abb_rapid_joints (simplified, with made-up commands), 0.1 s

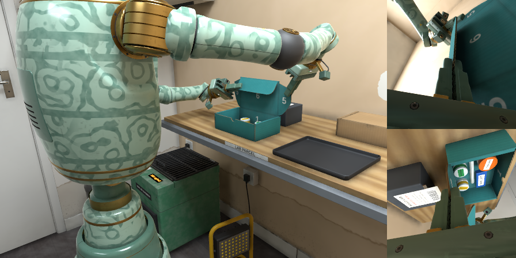R joints 82 25 -66 48 130 -102 -39, 625 -172 178, -2 51 -86, -100 -1 2, 2. L joints 47 1 -1 44 135 -99 -30, 601 44 178, 14 -97 21, 82 0 -58, 2. Torso joints 348. Base. Camera -241 -794 396, 55 77 -31, 80 -59 -5
T_ROB_R: MoveAbsJ [82.1,25.1,-66.3,48.2,130.0,-102.0,-39.0], v10, fine, tool0;
T_ROB_R: g_MoveTo 1.8;
T_ROB_L: MoveAbsJ [47.3,0.9,-1.3,43.7,135.0,-99.3,-30.4], v10, fine, tool0;
T_ROB_L: g_MoveTo 2.1;
Set_torso [348.5];
Set_base [0.0,0.0,0.0];

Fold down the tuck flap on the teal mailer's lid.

T_ROB_R: MoveAbsJ [82.3,24.9,-66.3,47.6,130.5,-102.5,-38.8], v30, fine, tool0;
T_ROB_R: g_MoveTo 0.1;
T_ROB_L: MoveAbsJ [41.1,3.7,-5.9,58.9,131.1,-89.7,-8.2], v800, fine, tool0;
T_ROB_L: g_MoveTo 0.0;
Set_base [0.0,-0.1,0.0];
